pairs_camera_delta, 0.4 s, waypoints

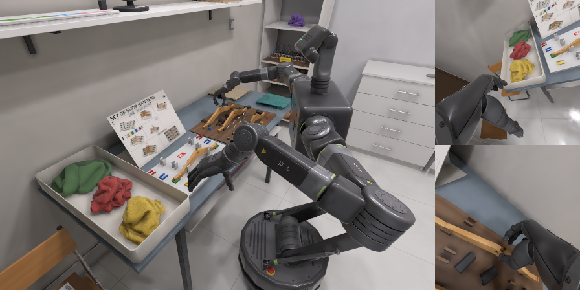R 16 -284 1638, 0 82 57, -85 -30 43, 28, tips 15 25 125, 24 68 125, 6 68 125, -10 40 66, -22 39 60. L -16 123 722, 0 82 57, 99 9 -14, 96, tips 15 12 123, 21 -106 124, 4 -106 125, -13 -107 122, -28 -104 102. Base. Camera 806, 0 -82 -57

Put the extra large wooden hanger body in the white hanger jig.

R: position x=+0 y=+26 z=+18 rotation rx=+0.1 ry=+0.0 rz=+0.0 grip=-12 thumb thumb_x=+0 thumb_y=+8 thumb_z=+0 index index_x=+0 index_y=-7 index_z=+0 middle middle_x=+0 middle_y=-5 middle_z=+0 ring ring_x=+0 ring_y=+0 ring_z=-1 little little_x=+0 little_y=+0 little_z=-1 | L: position x=+0 y=+0 z=+0 rotation rx=+0.1 ry=+0.0 rz=-0.1 | base forward=+0 left=+0 turn_left=+0.0
